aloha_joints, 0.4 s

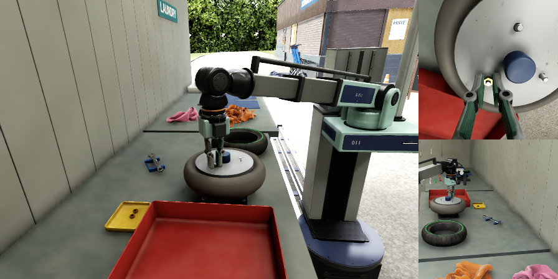R joints 52 100 164 164 0 -100 99, 522 -616 124, 0 0 -100, -47 88 0, 12. Torso joints 528. Base. Camera 1134 -547 429, -93 -13 -36, -12 99 -3
[0.916, 1.741, 0.164, 0.164, -0.004, -1.743, 1.734, 0.13, 0.528, 0.000, 0.000, 0.000]

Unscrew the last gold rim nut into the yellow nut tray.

[0.916, 1.741, 0.163, 0.163, -0.003, -1.739, 0.714, 0.00, 0.528, 0.000, 0.000, 0.000]
